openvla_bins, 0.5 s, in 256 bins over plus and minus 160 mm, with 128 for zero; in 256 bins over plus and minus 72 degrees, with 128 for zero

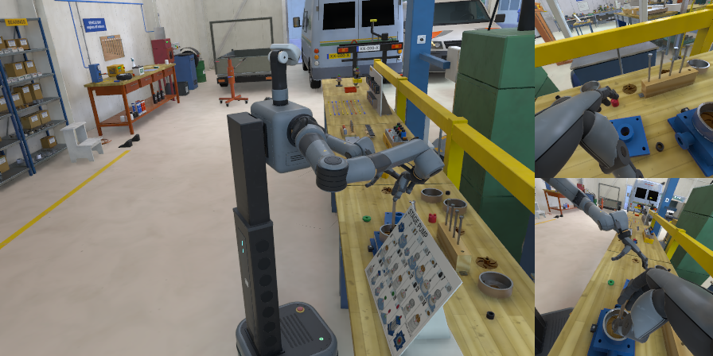R 479 65 1463, -34 81 47, 31 -38 87, 24, tips 17 27 124, 25 67 124, 6 67 125, -13 40 66. L 535 50 1780, -6 100 -5, -100 -5 3, 96, tips 17 37 106, 32 -130 106, 6 -131 107, -20 -131 104. Base. Camera 933, -7 -92 -38

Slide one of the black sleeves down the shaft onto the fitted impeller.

128 128 128 128 128 128 65 128 128 128 128 128 128 128 128 128 128 128 128 128 128 128 128 128 128 255 128 128 128 128 128 128 128 128 128 128 128 128 128 128 128
